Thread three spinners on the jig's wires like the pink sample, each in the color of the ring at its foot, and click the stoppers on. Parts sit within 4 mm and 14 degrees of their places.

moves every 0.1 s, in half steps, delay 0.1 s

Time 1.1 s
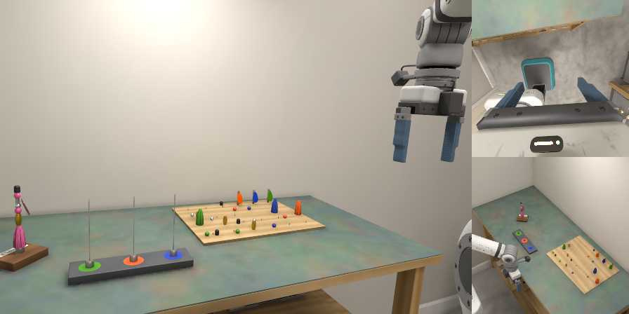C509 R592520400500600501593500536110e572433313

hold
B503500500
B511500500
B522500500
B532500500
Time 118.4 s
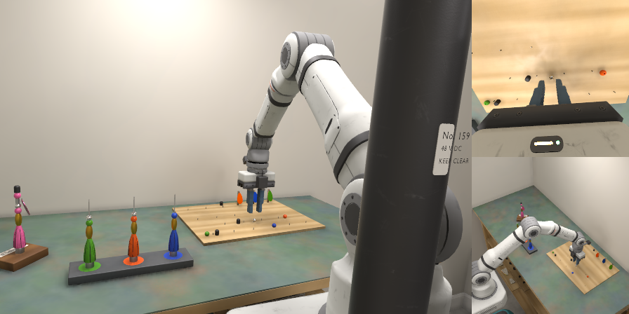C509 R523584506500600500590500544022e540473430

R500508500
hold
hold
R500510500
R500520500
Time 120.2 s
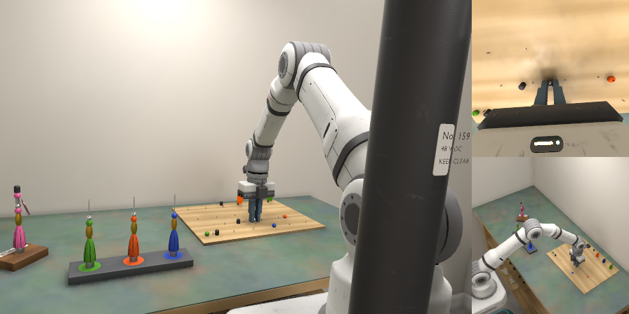C509 R524591506500600501590499544011e540477433

R492456486
R476440464
R459438441
R447442425
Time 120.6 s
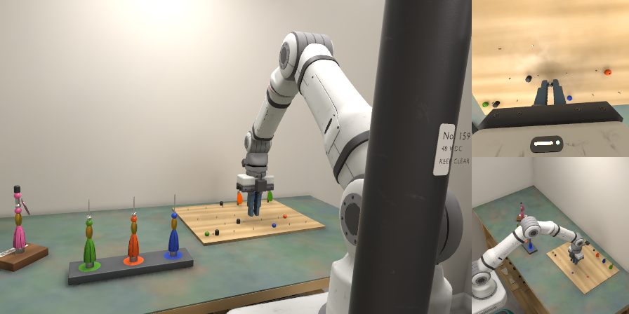C509 R521584503500600501590499544011e539472428

R445450419
R443454417
R441456415
R441456415
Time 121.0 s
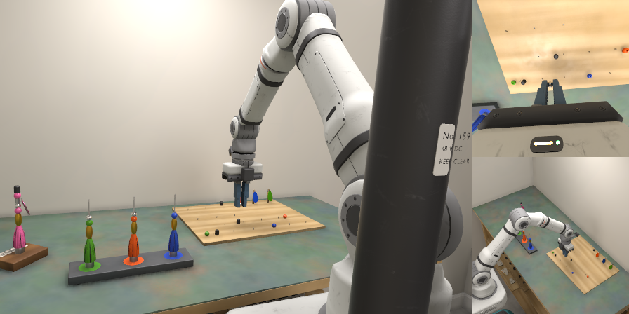C509 R510573486500600501590499544011e535459415

R441456415
R441454417
R443454417
R443456415
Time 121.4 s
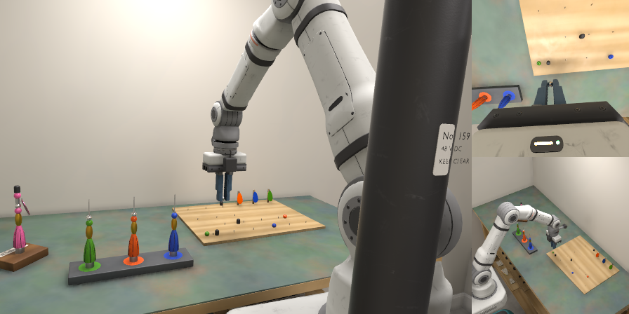C509 R497563468500600501590499544011e531450401

R443456415
R441456417
R441456417
R443458417
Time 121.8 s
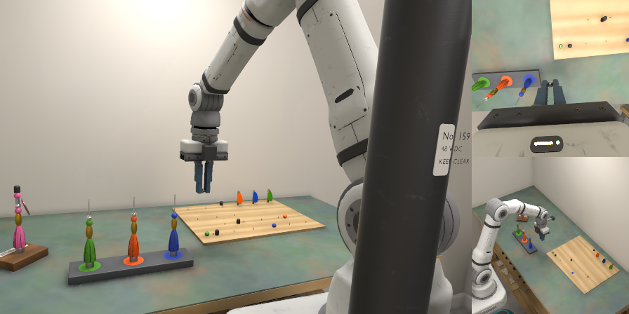C509 R484554451500600501590499544011e530444388

R447466423
R459488443
R476508466
R490512486
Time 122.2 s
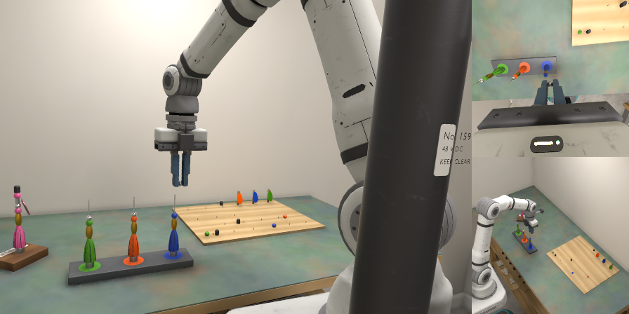C509 R473548435500600501590499544011e529441379

R496506496
hold
hold
R502500498502500502500
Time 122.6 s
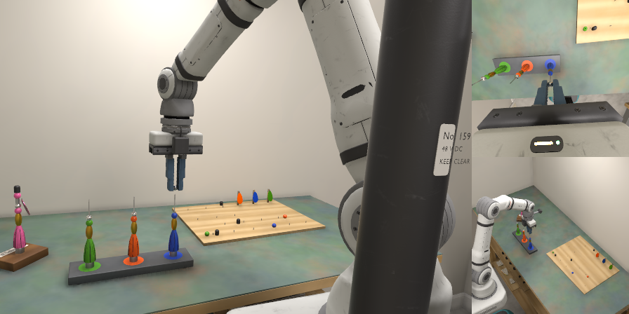C509 R471549433500600501590500544011e528441379

R502502498
R500506498
R500510500502500500500
R500512500
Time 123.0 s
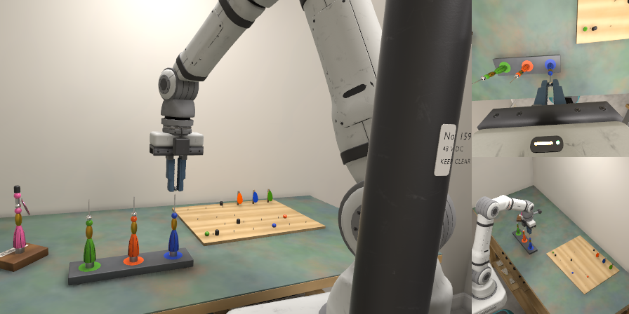C509 R472550433499600502590500544011e529441378

R502514500
R500518500
R500522500
R500530500
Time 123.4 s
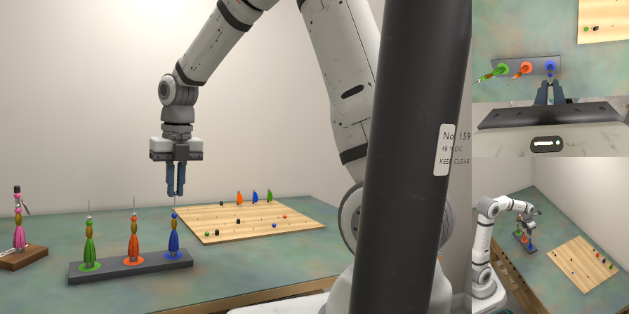C509 R472553433499600502590500544010e528441379

R500538500
R500534500
R500524500
R502516498
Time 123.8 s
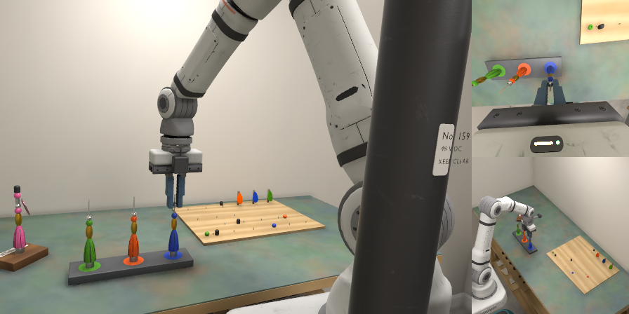C509 R471560433499600502590500544010e525443382

R500510500
hold
hold
hold
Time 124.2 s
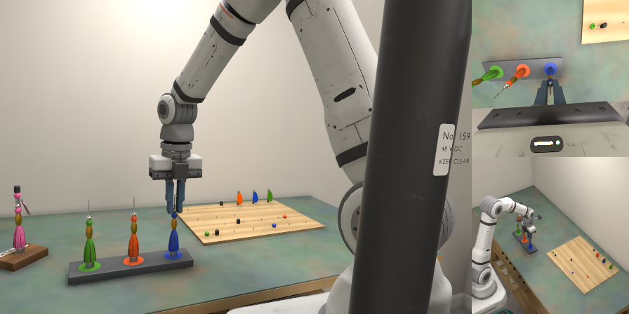C509 R472563433499600502590500544010e524444383

R502500500500500500512
hold
hold
hold
hold
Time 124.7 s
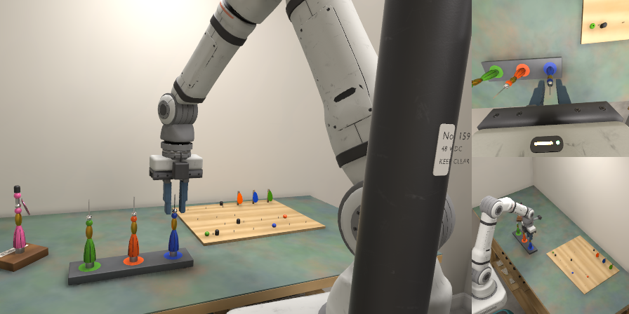C509 R472563433499600502590500544022e524444383

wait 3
R500476500
R500452500
R500424500
R502410506500500500497
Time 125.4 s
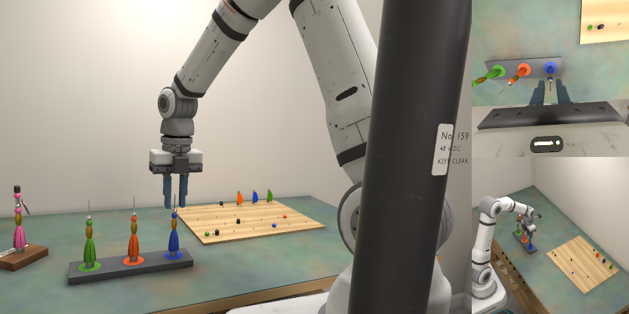C509 R472558433499600503590500544022e526442381

R516424534
R535452566502500500500
R543486589504500502500
R547508597506500504500
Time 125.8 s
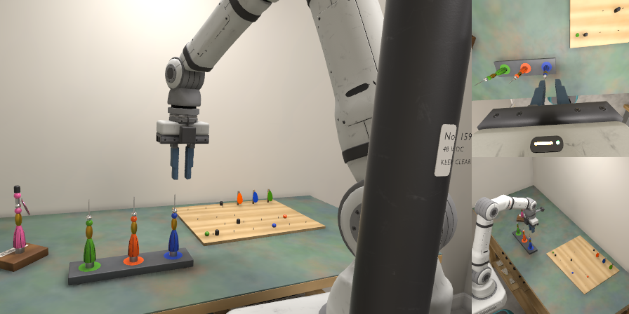C509 R475543440498600503590500544019e532440378

R549520597510500506500
R549522599512500506500
R547520599514500506500
R547520599514500506500
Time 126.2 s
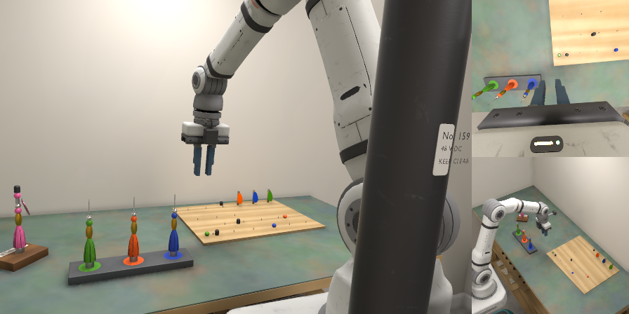C509 R486545460495599509590501544019e534442387

R547522599514500506500
R547520599514500506500
R547520599514502506500
R547520599512502506500
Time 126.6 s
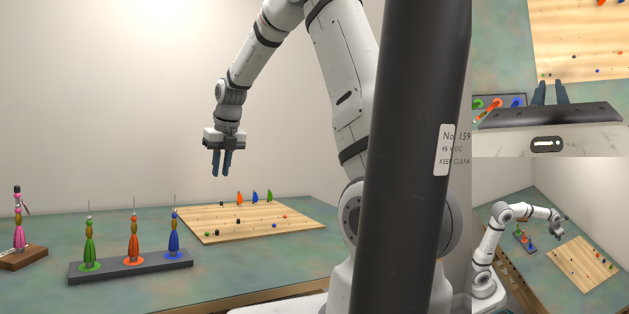C509 R496549481491598518590500544019e536446397

R547522599512500506500
R547522599514500506500
R549520599514500506500
R549518599514500506500
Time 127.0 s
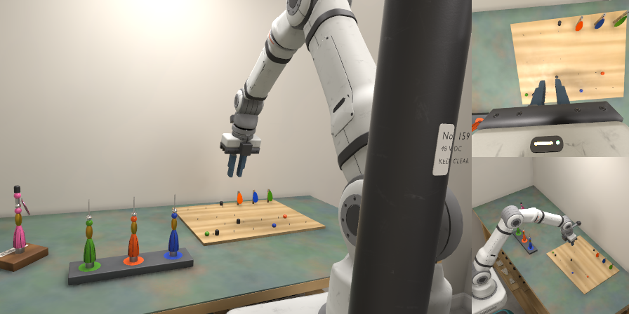C509 R507554502487595527590500544019e539453409

R547520599514500506500
R547520599514500506500
R547520599514500508500
R547520599514500508500
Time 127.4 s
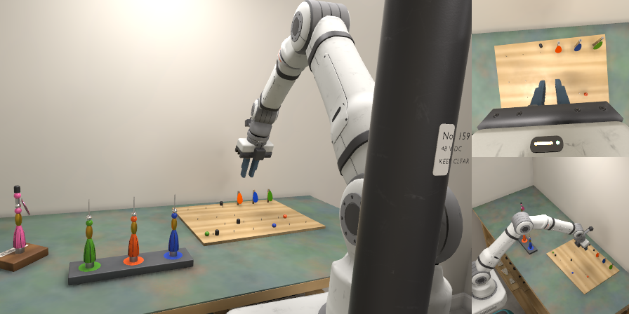C509 R517557523483592535590500544019e544462421

R547520599514502506500
R547518599512502506500
R547520597512500506500
R547522597510500506500
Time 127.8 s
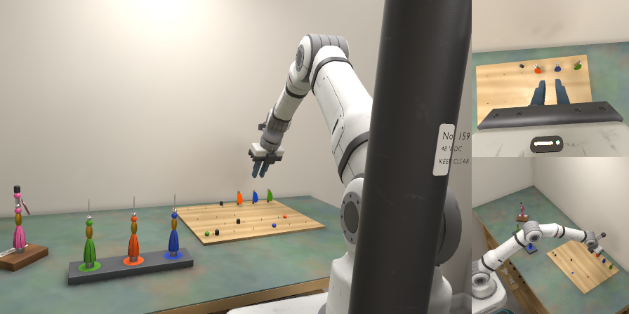C509 R528561544479588543590500543019e549475433

R543532591508500504500
R539542579
R525548552
R512544526
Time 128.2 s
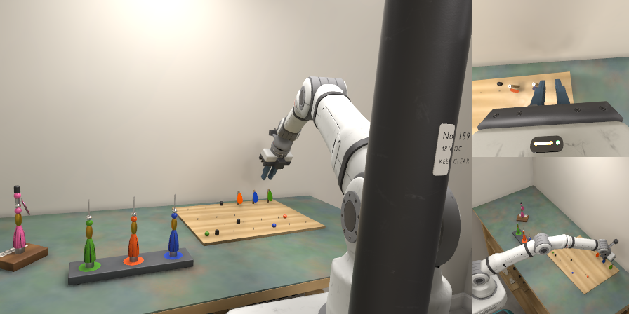C509 R538568563476585547590501544019e554497445

R502524508
hold
hold
hold
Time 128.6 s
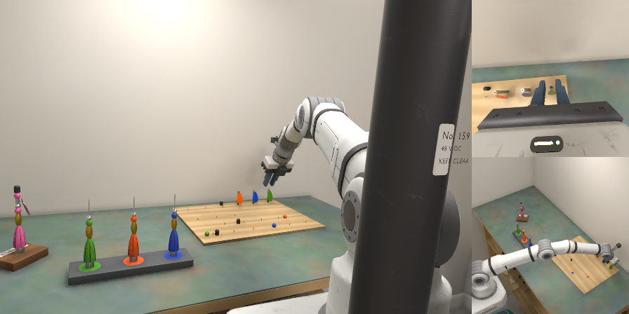C509 R539574566476585548590500543019e555505447

R500500500
R500506500
R502516498
R502522498502500500500
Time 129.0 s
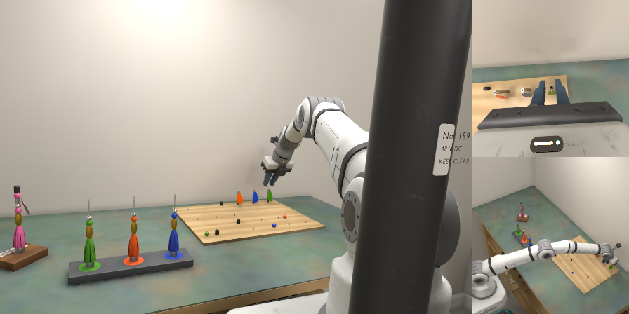C509 R539574566477584548590500543019e555505447

R502520500
R500514500
R500510500
R500506498
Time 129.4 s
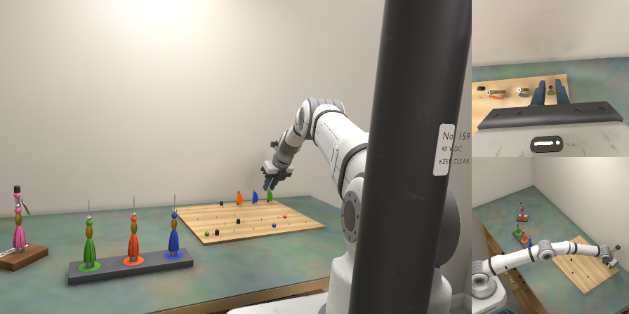C509 R539578566477584549590500543019e555506448

hold
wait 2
R500500500500500500481
hold
hold
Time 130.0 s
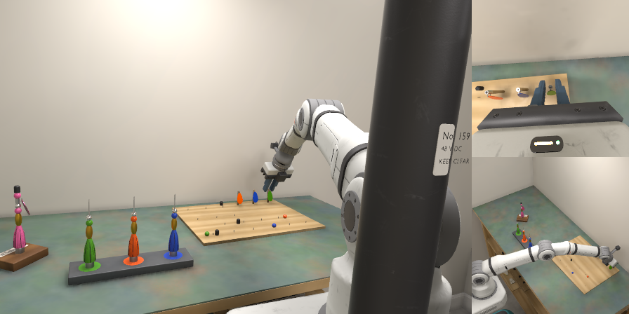C509 R539579566477584549590500543019e555506448

hold
hold
hold
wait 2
R500474500
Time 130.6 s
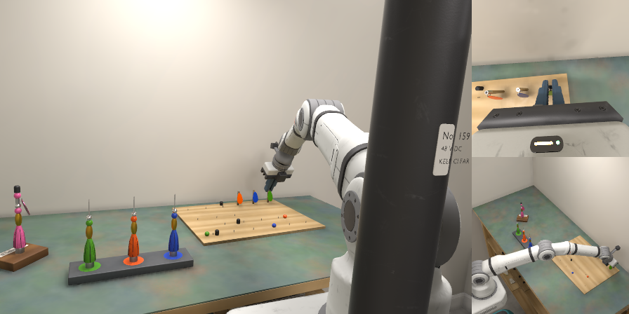C509 R539579566477584549590500543007e555506448

R496450496
R482428474
R465430448
R449442427
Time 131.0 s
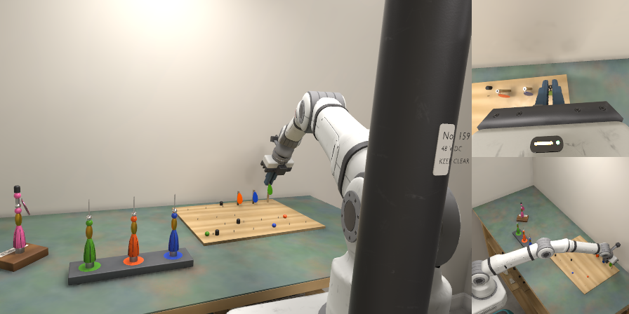C509 R538571564476584549590500543007e555499445

R439462413498500500500
R435474407
R435476407
R435478407498500498500
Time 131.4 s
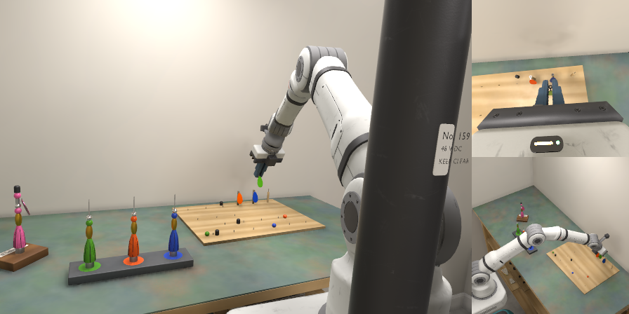C509 R525562547477584549590500543007e549476433

R435478407
R433478407
R435476407498500500500
R435476407
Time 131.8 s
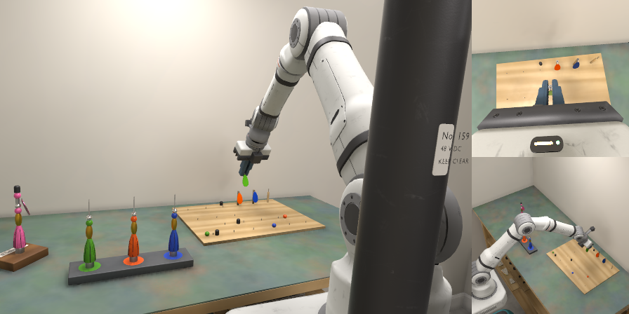C509 R511557528477584549590499543007e542462420

R435476407496502500500
R435478407
R435478409
R435478409
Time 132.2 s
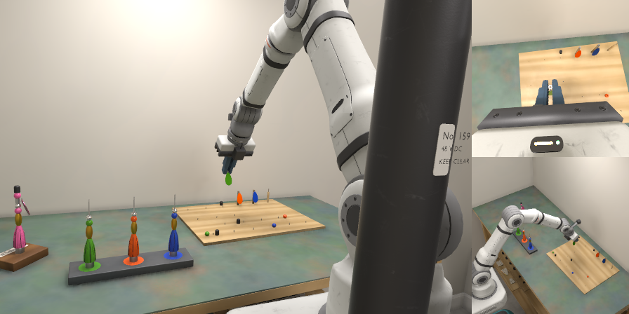C509 R497552508478585548591500542007e537452407

R435476409
R435476407498500498500
R435478407
R435478409
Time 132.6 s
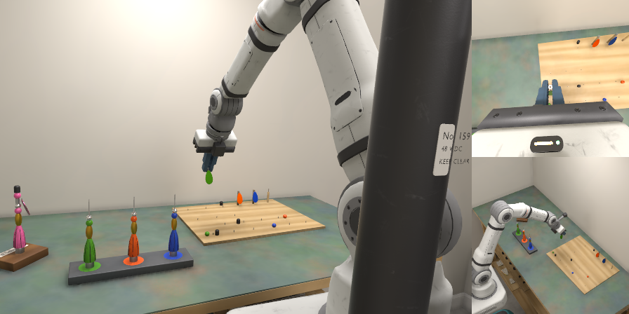C509 R483547489478585547591500542007e534445394

R435478409
R435476409498502500500
R435478407
R433478409
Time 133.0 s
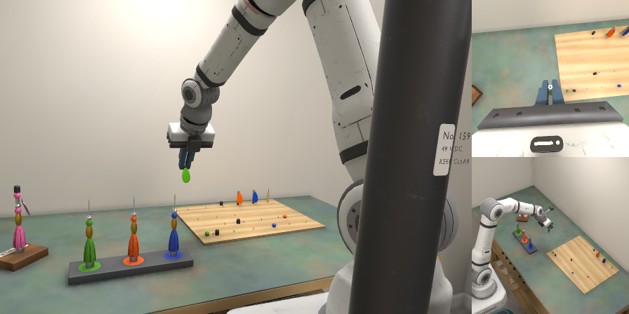C509 R469542469479586547591500541007e531441382

R433478409
R435478407498500500500
R435478407
R435478409
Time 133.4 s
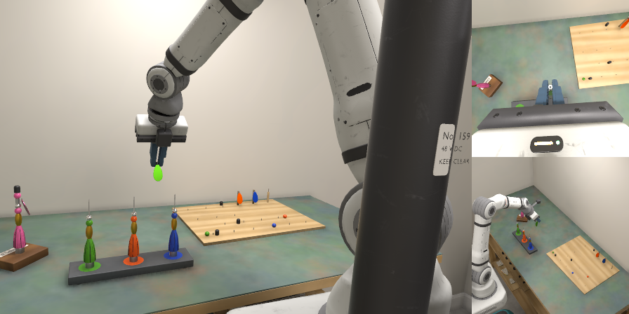C509 R454538450479586547591500541007e529439373

R435482409
R435490409498500500500
R435506409
R443534421
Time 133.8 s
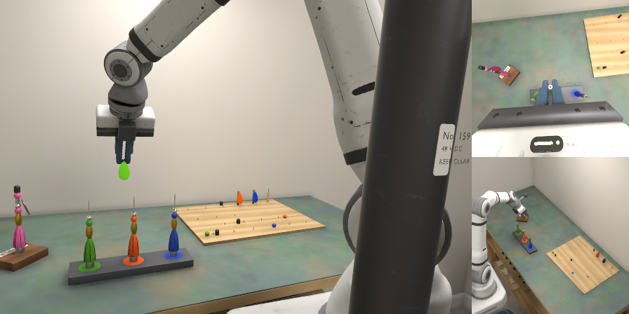C509 R440534430479586546591500541007e526439367

R453558437500500500500
R473564462
R490554484
R498530496
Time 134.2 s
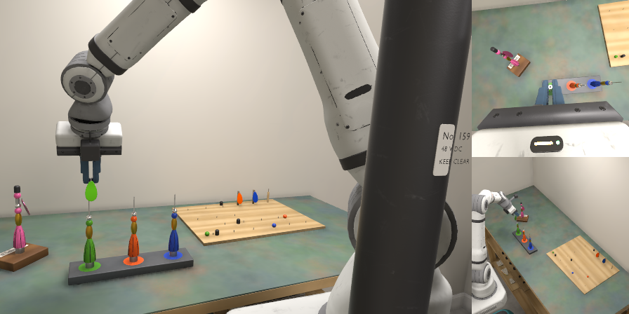C509 R430544417480586546591500540007e516443365

R500510500
hold
hold
hold
R500506498
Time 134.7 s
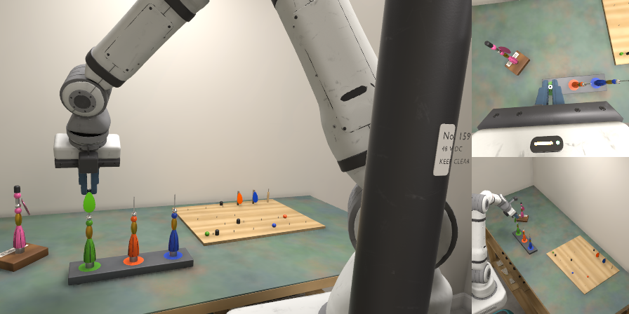C509 R430548416479586546591500541007e514444365

R500512498498500500500
R500516498
R500518500
R502522500
